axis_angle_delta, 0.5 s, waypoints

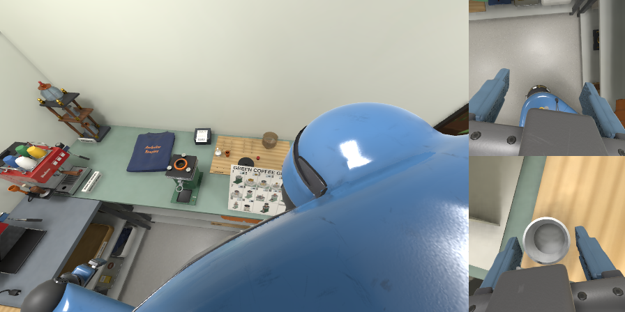R 269 -617 866, 19 47 -87, 93 -37 0, 72. L 376 386 1032, 29 18 -94, 50 -87 -1, 94. Base. Head -38 55. Camera 87 -45 1741, 45 -35 -82, -62 -79 0

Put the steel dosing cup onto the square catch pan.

right position: 0.1 0.0 -0.3; rotation: -0.76 0.65 -0.06 0.4; gripper: 4.6
left position: 0.0 0.0 0.0
base: 0.0 0.0 0.0
